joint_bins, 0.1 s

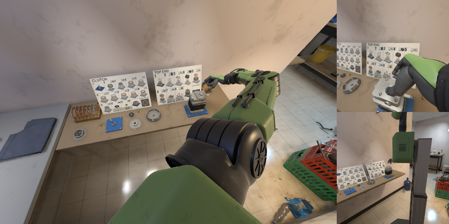R joints -40 79 39 58 129, 302 -680 262, 34 54 -76, 84 -54 -1, 27, tips 15 18 125, 15 76 125, 7 44 74, -10 40 66. Torso joints 842. Base. Head -49 54. Camera 98 -55 807, 38 -44 -81, -75 -66 0

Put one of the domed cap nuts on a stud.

128 128 128 128 128 71 128 128 128 128 128 128 128 128 128 128 128 128 128 128 128 130 128 128
